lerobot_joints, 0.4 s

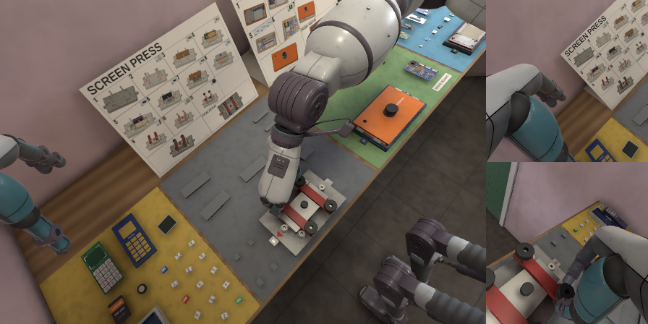R joints 132 10 -95 105 106 -50 -19, 524 277 71, 0 -2 -100, -31 95 -2, 10, tips 20 37 153, 24 80 155, 9 56 78. L joints 20 107 31 89 113 -67 -10, 703 582 326, 0 0 -100, -95 30 0, 119, tips 21 14 152, 30 -130 154, 6 -130 154. Torso joints 283. Camera 395 442 648, 41 -26 -88, -68 -72 -10
{"right_j1.pos": 132.2, "right_j2.pos": 10.3, "right_j3.pos": -95.2, "right_j4.pos": 104.6, "right_j5.pos": 105.8, "right_j6.pos": -50.2, "right_j7.pos": -18.8, "right_grip.pos": 9, "right_thumb_x.pos": 20.4, "right_thumb_y.pos": 37.4, "right_thumb_z.pos": 152.8, "right_index_x.pos": 24.3, "right_index_y.pos": 80.0, "right_index_z.pos": 154.5, "right_middle_x.pos": 8.9, "right_middle_y.pos": 56.3, "right_middle_z.pos": 78.1, "left_j1.pos": 19.7, "left_j2.pos": 107.3, "left_j3.pos": 31.1, "left_j4.pos": 88.8, "left_j5.pos": 113.2, "left_j6.pos": -67.4, "left_j7.pos": -10.3, "left_grip.pos": 100, "left_thumb_x.pos": 21.4, "left_thumb_y.pos": 13.6, "left_thumb_z.pos": 151.9, "left_index_x.pos": 29.9, "left_index_y.pos": -129.6, "left_index_z.pos": 153.6, "left_middle_x.pos": 5.8, "left_middle_y.pos": -130.1, "left_middle_z.pos": 154.5, "t1.pos": 282.5}

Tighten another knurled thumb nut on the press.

{"right_j1.pos": 136.2, "right_j2.pos": 10.7, "right_j3.pos": -99.1, "right_j4.pos": 108.1, "right_j5.pos": 98.4, "right_j6.pos": -44.8, "right_j7.pos": -1.7, "right_grip.pos": 0, "right_thumb_x.pos": 26.4, "right_thumb_y.pos": 65.4, "right_thumb_z.pos": 142.8, "right_index_x.pos": 27.9, "right_index_y.pos": 53.0, "right_index_z.pos": 144.4, "right_middle_x.pos": 8.9, "right_middle_y.pos": 56.3, "right_middle_z.pos": 78.0, "left_j1.pos": 19.6, "left_j2.pos": 107.2, "left_j3.pos": 31.0, "left_j4.pos": 88.9, "left_j5.pos": 113.1, "left_j6.pos": -67.2, "left_j7.pos": -10.3, "left_grip.pos": 100, "left_thumb_x.pos": 21.4, "left_thumb_y.pos": 13.5, "left_thumb_z.pos": 151.9, "left_index_x.pos": 29.9, "left_index_y.pos": -129.6, "left_index_z.pos": 153.6, "left_middle_x.pos": 5.8, "left_middle_y.pos": -130.1, "left_middle_z.pos": 154.5, "t1.pos": 284.4}
